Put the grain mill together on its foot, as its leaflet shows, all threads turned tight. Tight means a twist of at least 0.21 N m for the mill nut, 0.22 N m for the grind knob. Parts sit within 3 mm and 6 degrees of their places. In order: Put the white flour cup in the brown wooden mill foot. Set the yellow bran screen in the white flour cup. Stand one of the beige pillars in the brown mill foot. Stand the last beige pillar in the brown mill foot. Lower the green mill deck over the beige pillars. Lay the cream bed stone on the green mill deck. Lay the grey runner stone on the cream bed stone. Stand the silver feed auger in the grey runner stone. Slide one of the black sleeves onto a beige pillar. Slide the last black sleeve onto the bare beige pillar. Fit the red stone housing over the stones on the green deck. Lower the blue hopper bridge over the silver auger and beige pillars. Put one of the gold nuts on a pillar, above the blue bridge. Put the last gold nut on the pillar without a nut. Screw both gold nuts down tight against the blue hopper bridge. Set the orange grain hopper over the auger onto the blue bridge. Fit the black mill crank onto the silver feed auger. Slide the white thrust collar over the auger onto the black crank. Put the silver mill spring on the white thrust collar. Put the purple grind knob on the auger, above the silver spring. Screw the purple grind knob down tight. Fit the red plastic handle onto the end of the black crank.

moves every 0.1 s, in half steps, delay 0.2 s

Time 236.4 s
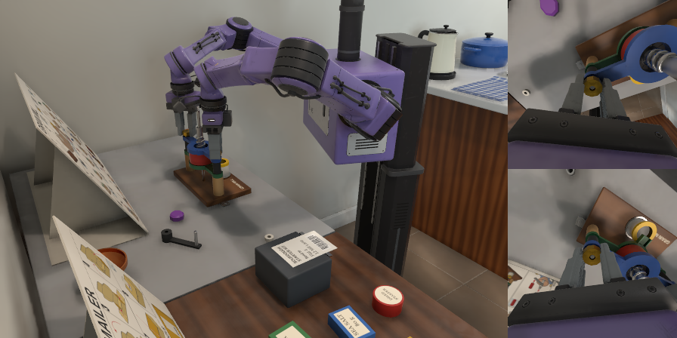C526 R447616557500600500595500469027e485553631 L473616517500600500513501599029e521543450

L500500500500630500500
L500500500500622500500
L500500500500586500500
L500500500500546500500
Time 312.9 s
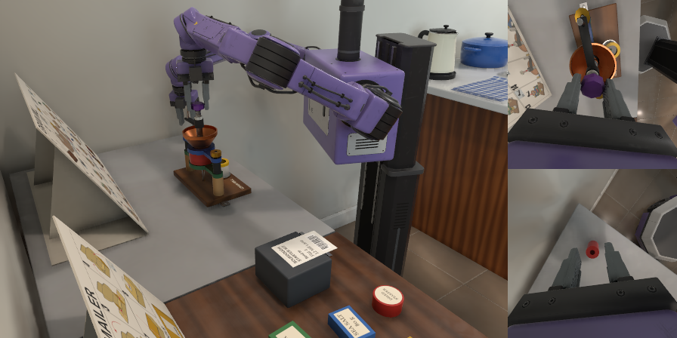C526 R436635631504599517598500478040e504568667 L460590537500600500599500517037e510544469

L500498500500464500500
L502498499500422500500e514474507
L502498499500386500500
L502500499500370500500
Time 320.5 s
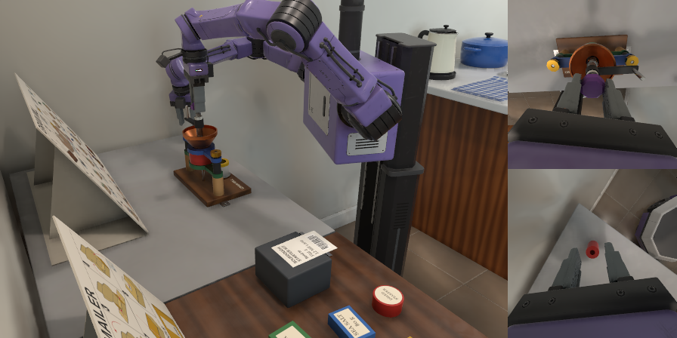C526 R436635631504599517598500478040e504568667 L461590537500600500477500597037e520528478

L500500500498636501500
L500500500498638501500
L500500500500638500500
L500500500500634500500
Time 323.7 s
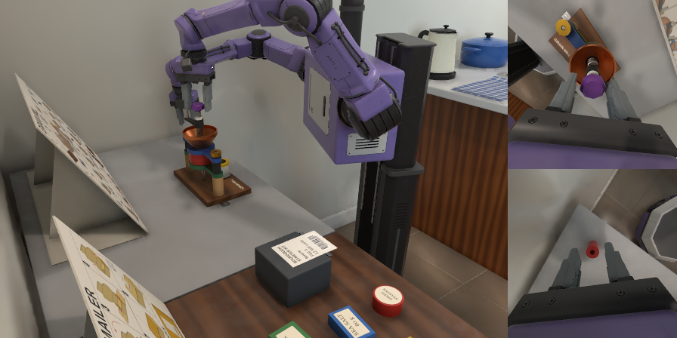C526 R436635631504599517598500478040e504568667 L461590537500600499402500518047e528520489

L502498499500478500490
L502498499500500500490
L502498499500536500500
L502498499500580500500
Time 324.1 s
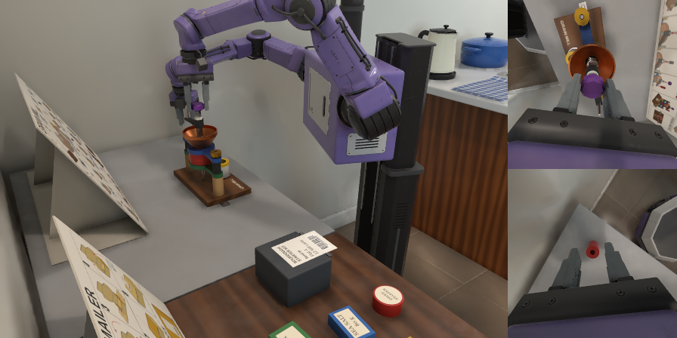C526 R436635631504599517598500478040e504568667 L460590537500600499402500482037e531518494

L502498499500616500500
L502498499500632500500
L502498499500636500500
L502498499500636500500
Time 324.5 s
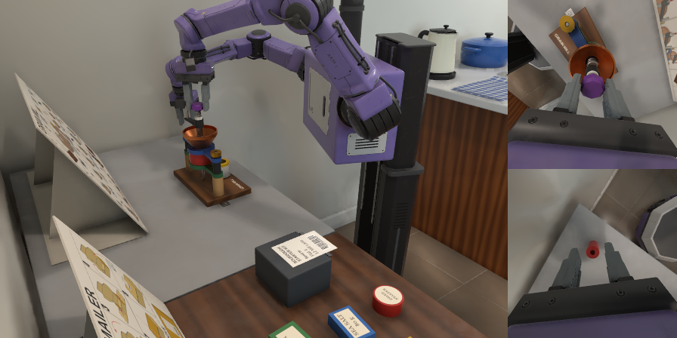C526 R436635631504599517598500478040e504568667 L460590537500600499403500526037e529519490

L502498499500636500500
L500498500500636500500
L500498500500636500500e463544455
L500498500499636498500
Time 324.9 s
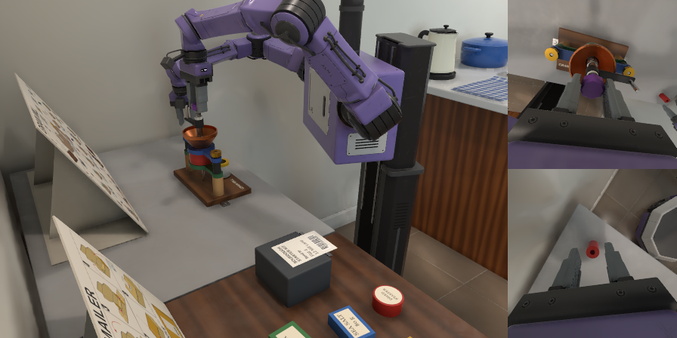C526 R436635631504599517598500478040e504568667 L461590537499600499450500586037e524524482

L500498500499636498500
L500498500500636500500
L500498500500636500500
L500498500500636500500e468552472
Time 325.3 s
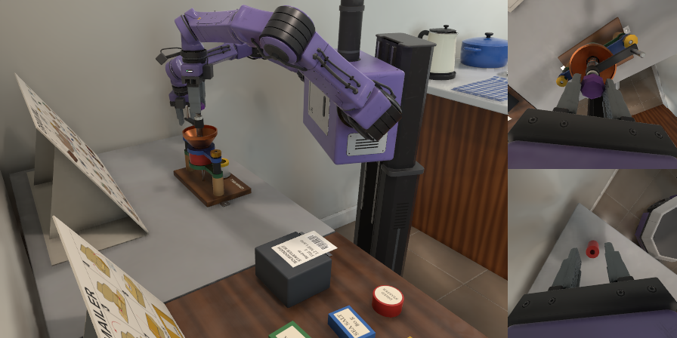C526 R436635631504599517598500478040e504568667 L461590537500600499526501597037e518531475

L500498500500636500500
L500498500500634500500
L500498500500602500500
hold
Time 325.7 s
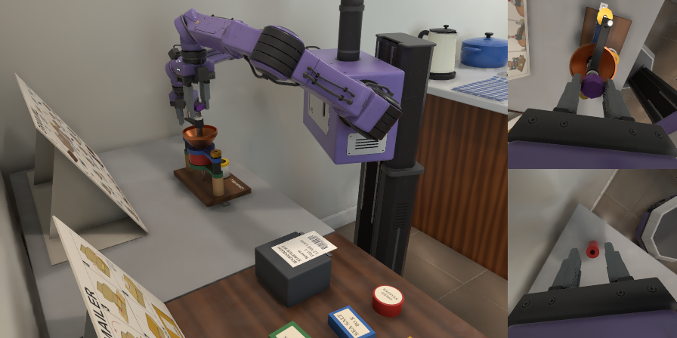C526 R436635631504599517598500478040e504568667 L461590537500600499586500550037e512539471

L500498500500522500500
hold
hold
hold
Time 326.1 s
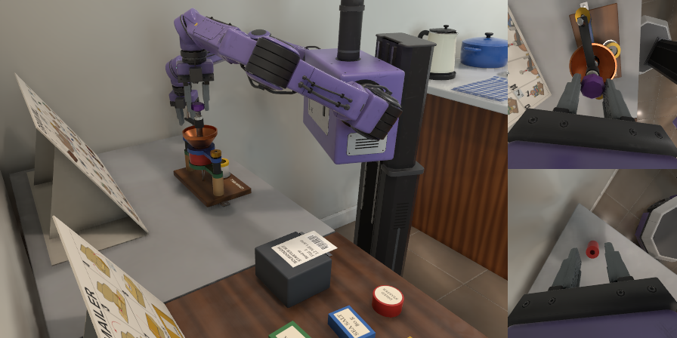C526 R436635631504599517598500478040e504568667 L460590537500600500598500517037e510544469

L500498500500500500512
hold
hold
hold
L503502501500484500500
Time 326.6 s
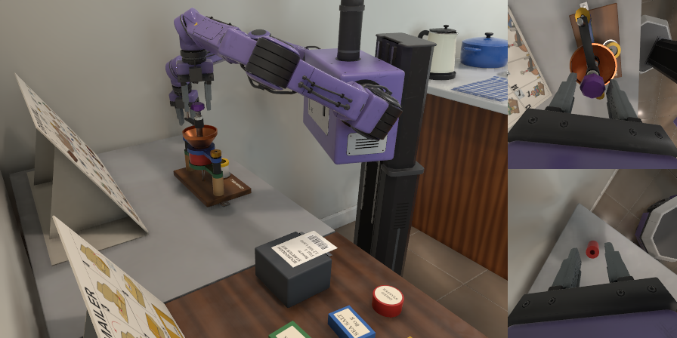C526 R436635631504599517598500478040e504568667 L460590537500600500599500517049e510544469

L503502501500444500500
L503500501500402500500e518466512
L500498500502374499500
L500498500502364499500
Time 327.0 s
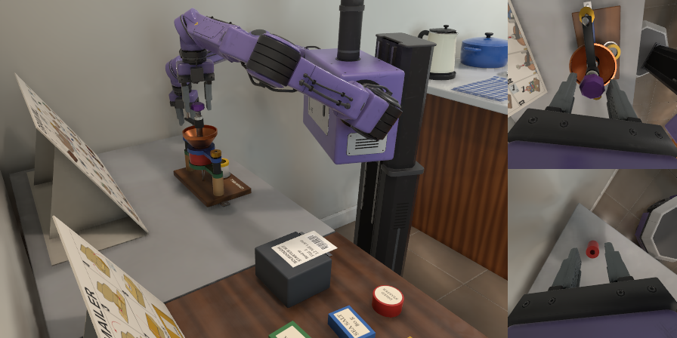C526 R436635631504599517598500478040e504568667 L461590537500600500595500532049e510543470

L499500498502364499500
L500500500500364500500
L500500500500364500500
L500498500500364500500e531456532
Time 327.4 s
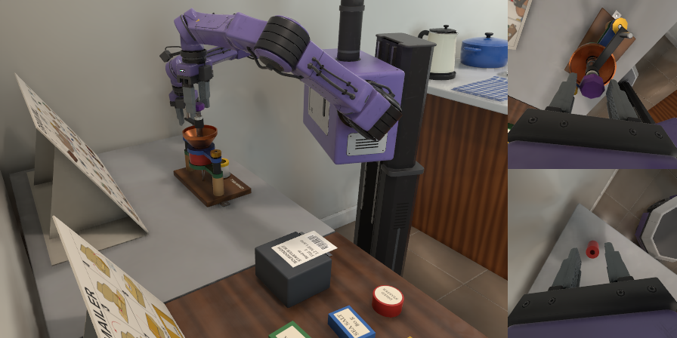C526 R436635631504599517598500478040e504568667 L461590537500600500546500589049e515535473

L500498500501364502500
L500498500501364502500
L500500500500364500500
L502500499500364500500
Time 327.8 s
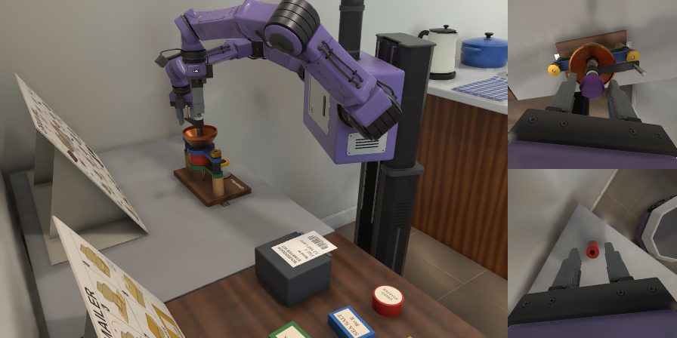C526 R436635631504599517598500478040e504568667 L461590537500600500469500595049e520528478

L500500500500364500500
L500498500500364500500
L500498500500364500500
L500498500500380500460
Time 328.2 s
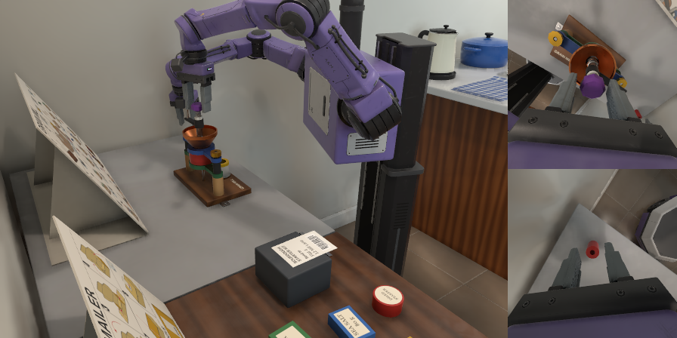C526 R436635631504599517598500478040e504568667 L461590537500600499411500546049e526521486

L500500500500420500460
L500500500501462502460
L502500499500490500490
L502500499500514500490
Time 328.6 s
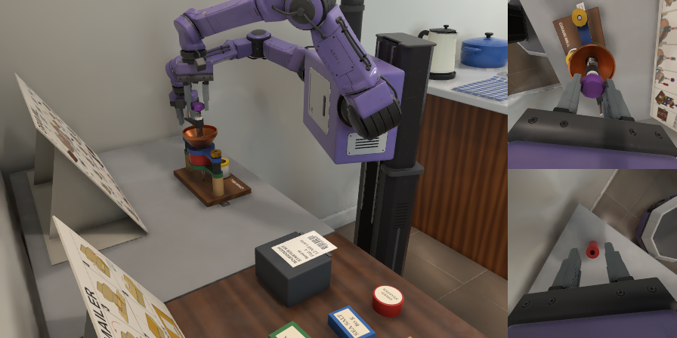C526 R436635631504599517598500478040e504568667 L460590537500600499401500485037e531518494

L502500499500556500490
L502500499500598500500e475518452
L502500499500626500500
L502500499500636500500
